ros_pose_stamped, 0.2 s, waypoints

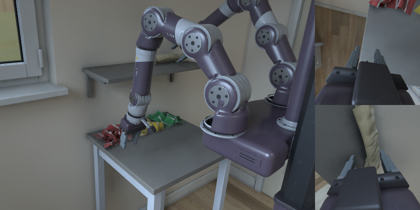R 663 -213 1171, 76 -1 -65, 65 -1 76, 72. L 448 247 884, 30 0 -95, -1 -100 0, 45. Base. Camera -332 803 1407, 70 -63 -35, -66 -75 5
right_pose: {position: {x: 0.6634, y: -0.2134, z: 1.1712}, orientation: {x: 0.648, y: 0.637, z: 0.295, w: 0.296}}
right_gripper: {position: 0.0721}
left_pose: {position: {x: 0.4479, y: 0.2467, z: 0.8836}, orientation: {x: 0.988, y: -0.002, z: 0.153, w: 0.001}}
left_gripper: {position: 0.0448}
base: {forward: 0.0000, left: 0.0000, turn_left: 0.000}

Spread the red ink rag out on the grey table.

right_pose: {position: {x: 0.6375, y: -0.2140, z: 1.1806}, orientation: {x: 0.652, y: 0.643, z: 0.283, w: 0.285}}
left_pose: {position: {x: 0.4476, y: 0.2471, z: 0.8833}, orientation: {x: 0.988, y: -0.004, z: 0.153, w: 0.000}}
base: {forward: -0.0005, left: 0.0000, turn_left: 0.000}
